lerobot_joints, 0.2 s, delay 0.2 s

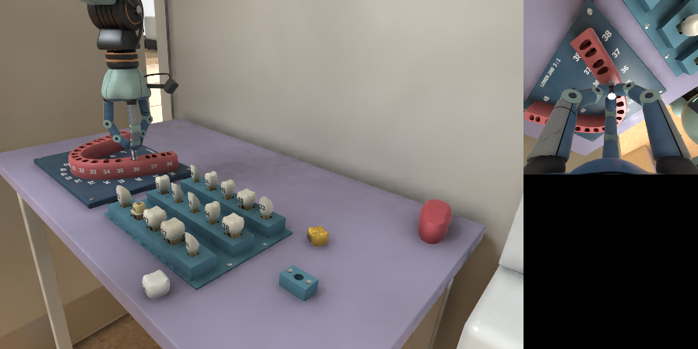R joints -22 22 97 -8 53 -166, 446 178 84, -1 -5 -100, -97 -23 2, 9, tips 0 -11 146, 12 7 146, -11 6 146. Torso joints 198. Base. Camera 94 -510 335, 68 62 -40, 68 -73 4
{"j1.pos": -22.5, "j2.pos": 21.9, "j3.pos": 97.3, "j4.pos": -7.8, "j5.pos": 52.9, "j6.pos": -166.4, "grip.pos": 6, "thumb_x.pos": 0.0, "thumb_y.pos": -11.3, "thumb_z.pos": 146.2, "index_x.pos": 11.5, "index_y.pos": 6.7, "index_z.pos": 146.1, "middle_x.pos": -10.8, "middle_y.pos": 6.3, "middle_z.pos": 146.3, "t1.pos": 198.3, "forward.pos": 0.0, "left.pos": 0.0, "turn_left.pos": 0.0}

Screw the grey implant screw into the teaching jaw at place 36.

{"j1.pos": -22.2, "j2.pos": 22.2, "j3.pos": 97.7, "j4.pos": -7.3, "j5.pos": 51.8, "j6.pos": -166.9, "grip.pos": 0, "thumb_x.pos": 1.0, "thumb_y.pos": 3.8, "thumb_z.pos": 138.1, "index_x.pos": -8.6, "index_y.pos": -4.7, "index_z.pos": 133.0, "middle_x.pos": 8.2, "middle_y.pos": -4.6, "middle_z.pos": 133.3, "t1.pos": 198.2, "forward.pos": -0.1, "left.pos": -0.1, "turn_left.pos": 0.0}
